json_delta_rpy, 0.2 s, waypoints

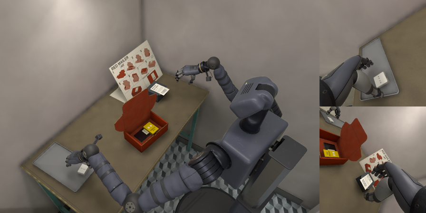R 580 -199 1072, 31 5 -95, 67 69 26, 63, tips 15 8 125, 21 86 125, 4 86 125, -12 86 122, -27 88 109. L 599 537 895, 2 1 -100, -87 -49 -2, 88, tips 15 5 125, 21 -98 126, 4 -99 126, -13 -98 122, -28 -99 105. Base. Camera -137 668 2019, 50 -47 -73, -67 -75 2

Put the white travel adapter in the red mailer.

{"right": {"rotation": {"roll": -0.3, "pitch": -0.2, "yaw": 0.2}, "thumb": {"thumb_x": -0.1, "thumb_y": 0.1, "thumb_z": 0.0}, "index": {"index_x": -0.1, "index_y": -0.7, "index_z": -0.3}, "middle": {"middle_x": 0.1, "middle_y": -0.9, "middle_z": 0.2}, "ring": {"ring_x": 0.0, "ring_y": 0.2, "ring_z": 0.0}, "little": {"little_x": 0.0, "little_y": -0.4, "little_z": -0.2}}, "left": {"position": {"x": -0.6, "y": -1.1, "z": -5.2}, "grip": 0.72, "thumb": {"thumb_x": -0.1, "thumb_y": -9.1, "thumb_z": -0.3}, "index": {"index_x": 0.0, "index_y": 9.0, "index_z": -1.0}, "middle": {"middle_x": 0.0, "middle_y": 11.0, "middle_z": -1.0}, "ring": {"ring_x": 0.0, "ring_y": 11.0, "ring_z": 0.0}, "little": {"little_x": -0.1, "little_y": 6.6, "little_z": 3.3}}, "base": {"forward": -0.2, "left": 0.0, "turn_left": 0.0}}
